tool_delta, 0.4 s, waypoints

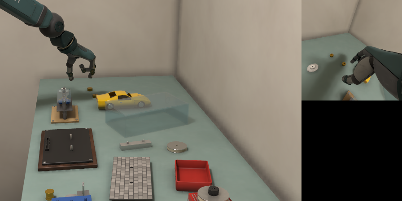R -226 418 1458, -14 95 28, 89 -1 46, 33, tips 15 14 124, 15 80 125, 6 43 74. Base. Camera 512, 1 32 95, 100 -3 0

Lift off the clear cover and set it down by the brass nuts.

R416419463489516527501t500499500i500500500m500500500 B500500500
